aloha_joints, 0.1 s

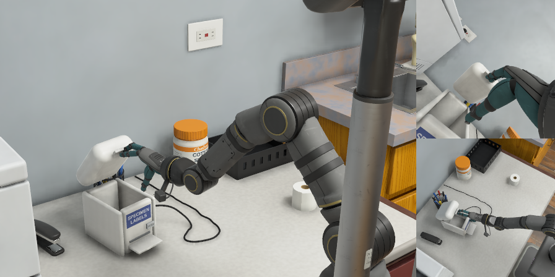R joints -10 34 1 106 -3 -44 1, 653 138 224, 72 16 -68, 66 16 74, 81, tips 13 -10 103, 18 89 104, 3 91 106. Torso joints 518. Camera -560 785 920, 74 -53 -41, -58 -81 1
[-0.180, 0.585, 0.017, 1.851, -0.046, -0.767, 0.017, 1.00, 0.013, -0.010, 0.103, 0.018, 0.089, 0.104, 0.003, 0.091, 0.106, 0.518]

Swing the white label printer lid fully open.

[-0.183, 0.655, 0.017, 1.598, -0.041, -0.575, 0.016, 1.00, 0.013, -0.010, 0.103, 0.018, 0.089, 0.104, 0.003, 0.092, 0.105, 0.518]
